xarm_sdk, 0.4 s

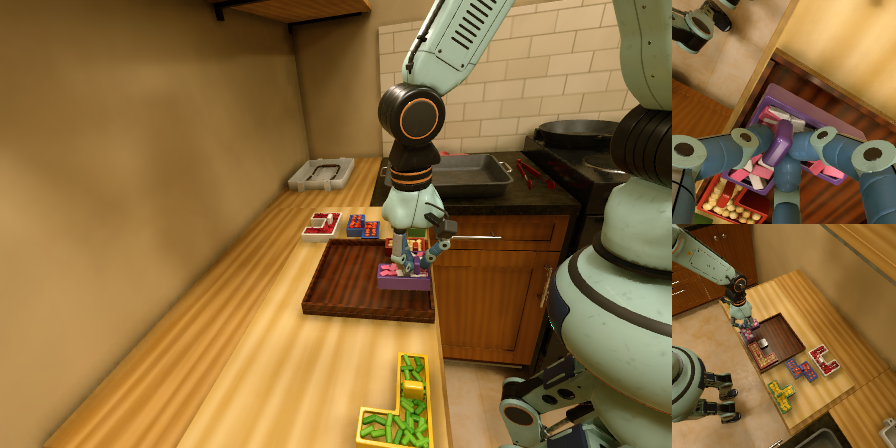R 309 136 119, -1 -7 -100, 96 28 -3, 9, tips 0 -17 146, 8 7 143, -7 7 143. Base. Camera 191 582 439, 46 -76 -46, -88 -46 -11
arm.set_servo_cartesian([309.1, 136.1, 119.4, -178.2, 3.4, 106.4])
arm.set_gripper_position(51)
arm.move_thumb(0.0, -16.7, 145.5)
arm.move_index(8.0, 6.7, 143.0)
arm.move_middle(-7.1, 6.7, 143.4)
base.move(0.0, 0.0, 0.0)

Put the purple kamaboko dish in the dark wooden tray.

arm.set_servo_cartesian([307.5, 140.0, 104.4, -178.2, 3.0, 106.2])
arm.set_gripper_position(1)
arm.move_thumb(0.0, -7.6, 141.0)
arm.move_index(3.1, 1.5, 139.6)
arm.move_middle(-1.2, 0.5, 139.0)
